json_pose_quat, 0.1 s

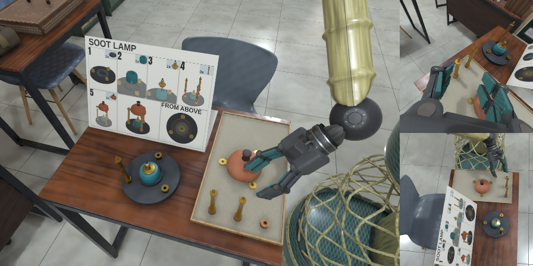R 474 292 146, 53 47 -71, 66 -75 0, 62. Camera 472 605 671, 28 -56 -78, -90 -44 -1
{"arm": {"position": [0.474, 0.292, 0.146], "rotation": [0.134, -0.863, -0.328, -0.359], "gripper": 0.062}}

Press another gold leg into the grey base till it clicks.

{"arm": {"position": [0.453, 0.303, 0.125], "rotation": [0.141, -0.861, -0.334, -0.356]}}
